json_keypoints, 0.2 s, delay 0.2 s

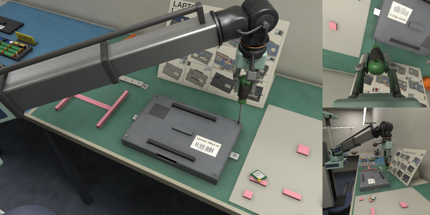R 594 -735 203, 0 0 -100, -33 94 0, 31. Base. Camera -59 -847 820, 58 35 -74, 46 -88 -6
{"arm": {"points": [593.9, -734.5, 322.8, 602.6, -758.7, 202.9, 585.9, -710.7, 202.8]}, "base": [0.0, 0.0, 0.000]}

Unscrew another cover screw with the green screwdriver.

{"arm": {"points": [590.5, -736.6, 321.9, 611.2, -738.7, 201.9, 569.7, -734.6, 201.9]}, "base": [0.0, -0.2, 0.000]}
